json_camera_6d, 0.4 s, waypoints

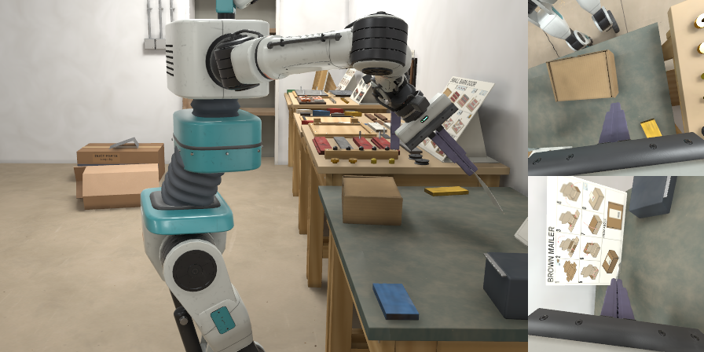R 446 -17 1197, 70 71 10, -71 67 23, 0. L 379 -88 1596, -3 100 3, 10 -2 99, 0. Base. Camera 1225, 0 -97 -23
{"right": {"position": [0.446, -0.017, 1.197], "rotation": [-0.098, 0.226, -0.969, -0.709, 0.667, 0.227], "gripper": 0.000}, "left": {"position": [0.379, -0.088, 1.596], "rotation": [-0.994, -0.030, 0.102, 0.103, -0.024, 0.994], "gripper": 0.000}, "base": [0.000, 0.000, 0.000]}

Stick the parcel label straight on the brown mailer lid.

{"right": {"position": [0.387, -0.053, 1.348], "rotation": [-0.107, 0.227, -0.968, -0.708, 0.666, 0.234], "gripper": 0.000}, "left": {"position": [0.379, -0.088, 1.596], "rotation": [-0.994, -0.031, 0.102, 0.102, -0.022, 0.994], "gripper": 0.000}, "base": [0.000, 0.000, 0.000]}
